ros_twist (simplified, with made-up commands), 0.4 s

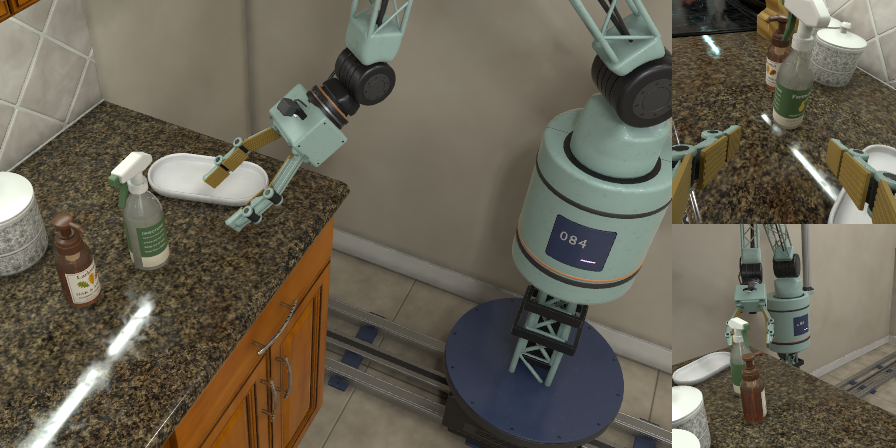R 529 -620 108, 61 -51 -60, -64 -77 1, 118. Camera 1398 -34 1012, -68 -28 -68, -42 91 4

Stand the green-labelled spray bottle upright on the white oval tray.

twist: {linear: {x: 0.012, y: -0.014, z: -0.009}, angular: {x: 0.00, y: -0.05, z: 0.01}}
gripper: {position: 0.118}
